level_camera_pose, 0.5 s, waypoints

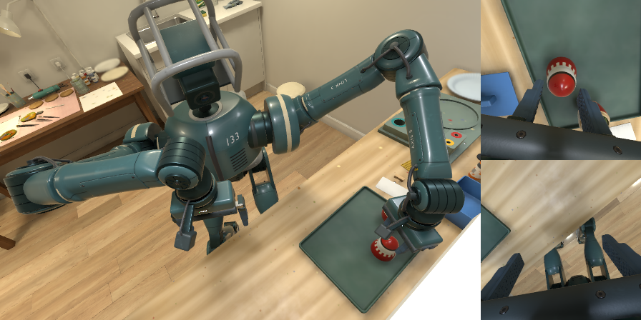R -124 437 208, 0 100 0, -99 0 -12, 110. L 293 611 216, -1 100 0, -16 0 99, 48. Base. Camera 1485, -12 74 66, 99 17 0
R469609302500600500401500488110 L573653304499600500484500599048 B500500500

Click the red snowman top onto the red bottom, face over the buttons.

L573663304
